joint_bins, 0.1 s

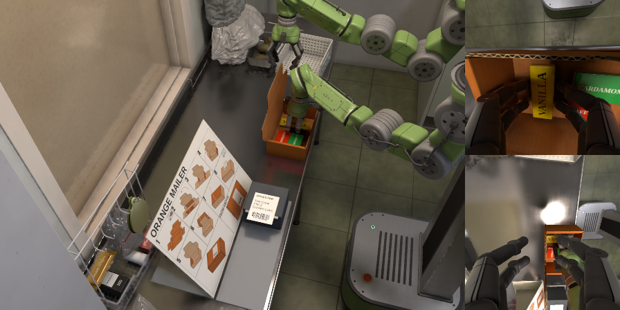R joints 4 21 79 16 72 -155 -114, 594 -207 1020, 0 10 -99, -100 2 0, 45, tips 18 -30 147, 18 31 146, -18 31 147, -18 -30 146. L joints -33 8 58 32 40 -108 -25, 525 -116 826, 8 -17 -98, 5 98 -17, 45, tips 19 30 146, 18 -31 147, -18 -31 147, -18 30 146. Torso joints 679. Base. Camera 350 1057 1998, 23 -62 -75, -96 -29 -5

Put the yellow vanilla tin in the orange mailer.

129 127 128 128 128 128 128 89 128 128 128 128 128 128 128 128 128 128 128 128 128 127 134 127 131 121 132 99 128 128 128 128 128 128 128 128 128 128 128 128 128 128 128 128
